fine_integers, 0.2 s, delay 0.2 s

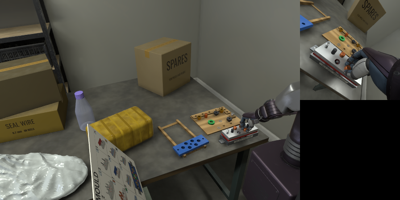R 452 -163 57, 4 4 -100, 99 14 5, 9, tips 12 28 104, 21 49 105, 5 50 105, -9 36 47, -18 35 43. Base. Camera -256 405 741, 84 -14 -52, -20 -98 -7
45203,-16315,5679,20498,23723,879,942,1206,2776,10410,2098,4940,10541,460,5016,10485,-883,3596,4674,-1824,3478,4285,0,0,0

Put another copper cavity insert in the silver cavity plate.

45182,-16305,5618,20502,23742,859,1697,1206,2476,10410,2098,5340,10541,460,5416,10485,-903,3620,4639,-1788,3475,4287,6,1,2
